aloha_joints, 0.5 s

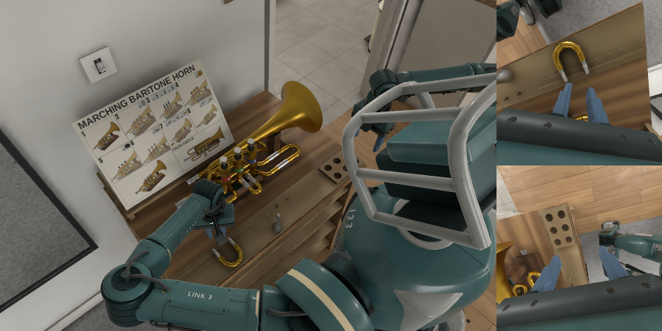R joints 123 78 -120 132 -84 88 -38, 320 -304 214, -1 -1 -100, -100 -1 1, 66. L joints 93 45 -111 110 -96 71 31, 421 183 100, 2 -1 -100, 57 82 0, 26. Torso joints 352. Base. Camera -20 396 1037, 48 -37 -80, -64 -77 -3
[1.620, 0.789, -1.934, 1.927, -1.669, 1.235, 0.542, 0.23, 2.144, 1.360, -2.100, 2.311, -1.459, 1.530, -0.662, 0.60, 0.352, 0.000, 0.000, 0.000]

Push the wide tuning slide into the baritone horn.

[1.526, 0.877, -1.966, 2.027, -1.808, 1.188, 1.161, 0.23, 2.143, 1.360, -2.101, 2.310, -1.461, 1.529, -0.662, 0.60, 0.353, 0.000, 0.000, 0.000]
